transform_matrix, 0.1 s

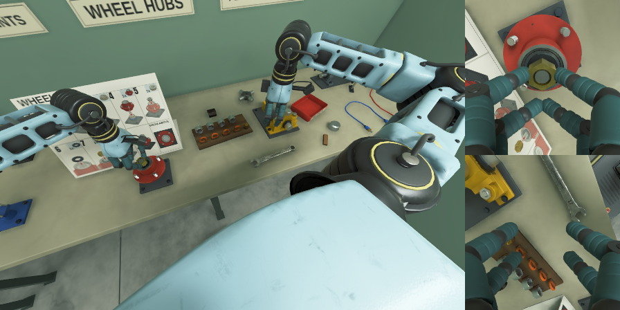R 361 -379 187, 0 0 -100, -71 71 0, 48, tips 18 -33 131, 19 32 131, -19 32 131, -19 -32 131. L 505 79 123, 0 0 -100, -79 62 0, 21, tips 18 18 130, 19 -19 131, -19 -6 126, -19 6 127. Base. Head -35 58. Camera 110 -41 571, 43 -30 -85, -57 -82 0
right matrix: -0.707 -0.707 0.001 0.361 -0.707 0.707 0.001 -0.379 -0.001 0.000 -1.000 0.187; gripper: 0.048; thumb: 0.018 -0.033 0.131; index: 0.019 0.032 0.131; middle: -0.019 0.032 0.131; ring: -0.019 -0.032 0.131
left matrix: -0.615 -0.789 0.000 0.505 -0.789 0.615 0.000 0.079 0.000 0.000 -1.000 0.123; gripper: 0.021; thumb: 0.018 0.018 0.130; index: 0.019 -0.019 0.131; middle: -0.019 -0.006 0.126; ring: -0.019 0.006 0.127
base: 0.000 0.000 0.000
head: -0.603 1.013

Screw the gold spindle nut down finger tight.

right matrix: -0.707 -0.707 0.000 0.362 -0.707 0.707 0.001 -0.379 -0.001 0.001 -1.000 0.187; index: 0.019 0.033 0.131
left matrix: -0.655 -0.755 -0.001 0.505 -0.755 0.655 0.001 0.078 0.000 0.002 -1.000 0.124; gripper: 0.008; thumb: 0.018 0.017 0.130; index: 0.019 -0.020 0.131; middle: -0.019 -0.006 0.127; ring: -0.019 0.006 0.128
head: -0.602 1.013
